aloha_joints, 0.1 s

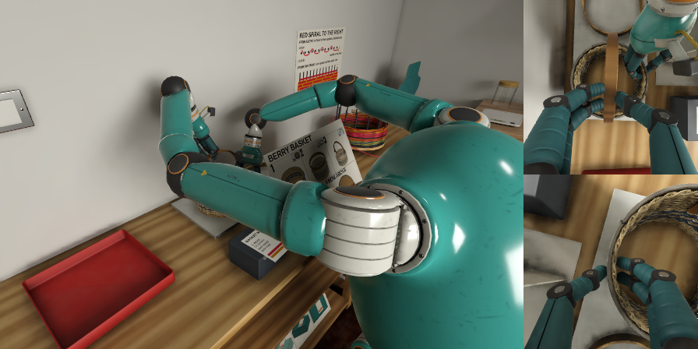R joints 116 38 -102 68 132 -60 20, 559 10 87, -14 37 -92, 94 35 0, 10, tips 0 -12 146, 12 15 147, -12 15 147. L joints 99 35 -37 54 -98 99 -141, 642 74 210, 1 -38 -92, -100 -3 0, 10, tips 0 12 144, 12 -14 145, -12 -14 145. Torso joints 424. Base. Camera -58 541 609, 62 -61 -50, -71 -71 0
[1.726, 0.608, -0.642, 0.950, -1.714, 1.725, -2.458, 0.08, 0.000, 0.012, 0.144, 0.012, -0.014, 0.145, -0.012, -0.014, 0.145, 2.018, 0.660, -1.772, 1.195, 2.303, -1.053, 0.356, 0.08, 0.000, -0.012, 0.146, 0.012, 0.015, 0.147, -0.012, 0.015, 0.147, 0.424, 0.000, 0.000, 0.000]

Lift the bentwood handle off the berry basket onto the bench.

[1.727, 0.608, -0.642, 0.949, -1.714, 1.725, -2.459, 0.00, 0.000, -0.018, 0.124, 0.012, 0.011, 0.132, -0.012, 0.012, 0.132, 2.018, 0.660, -1.772, 1.196, 2.303, -1.053, 0.356, 0.00, 0.000, 0.016, 0.127, 0.012, -0.013, 0.134, -0.012, -0.013, 0.134, 0.424, 0.000, 0.000, 0.000]
